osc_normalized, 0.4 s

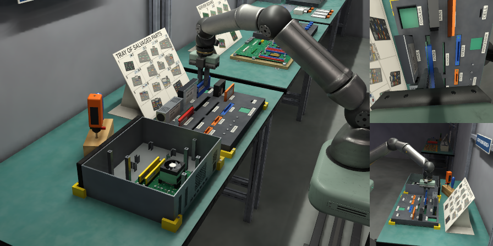R 641 -199 145, 0 0 -100, -100 2 0, 12. Base. Camera 92 1221 800, 35 -80 -49, -91 -42 3

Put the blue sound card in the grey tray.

[0.016, -0.099, -0.229, -0.009, 0.006, -0.004, 0.99, 0.000, 0.000, 0.000]
